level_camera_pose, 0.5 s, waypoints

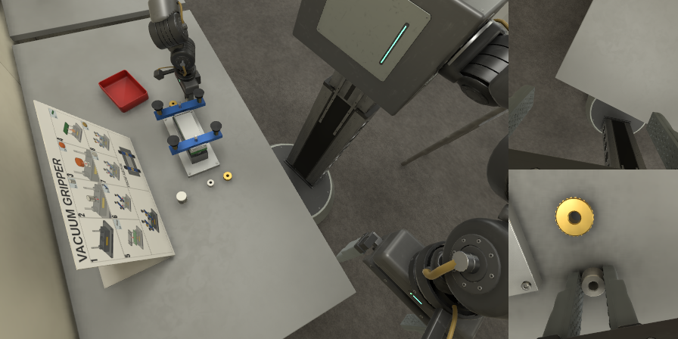R -138 826 677, 0 100 0, -46 0 89, 21. L 226 406 23, 0 100 0, -68 0 73, 110. Base. Camera 840, 11 89 44, 99 -12 0
R466707419500600500454500589021 L557602256500600500432500573110 B500500500

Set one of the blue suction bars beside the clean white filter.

R466706419500600500454500589042 L556602256
